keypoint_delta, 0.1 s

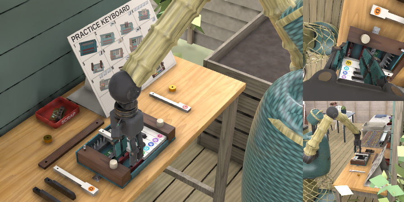R -66 971 1026, 1 100 -1, -80 1 60, 47. Camera 1049, 0 61 79, 100 0 0

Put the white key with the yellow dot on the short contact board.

R501501501492500506508500494
